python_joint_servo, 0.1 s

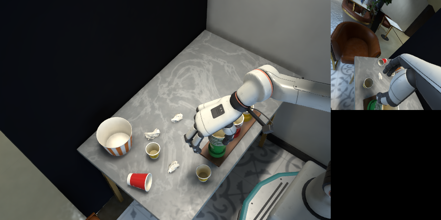R joints -14 -19 118 11 62 -67, 449 199 215, 1 -1 -100, 61 79 0, 73, tips 21 19 177, 33 114 178, 9 114 178, -14 57 94, -30 56 84. Torso joints 234. Base. Camera 178 629 1152, 42 -38 -82, -74 -67 -7
arm.servo_j([-0.244, -0.332, 2.065, 0.185, 1.088, -1.162])
arm.gripper.move(0.073)
arm.move_thumb(0.021, 0.019, 0.177)
arm.move_index(0.033, 0.114, 0.178)
arm.move_middle(0.009, 0.114, 0.178)
arm.move_ring(-0.014, 0.057, 0.094)
arm.move_little(-0.030, 0.056, 0.084)
torso.move(0.234)
base.move(0.000, 0.000, 0.000)

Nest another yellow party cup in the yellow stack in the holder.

arm.servo_j([-0.261, -0.274, 2.146, 0.327, 0.992, -1.326])
arm.gripper.move(0.074)
arm.move_little(-0.030, 0.056, 0.083)
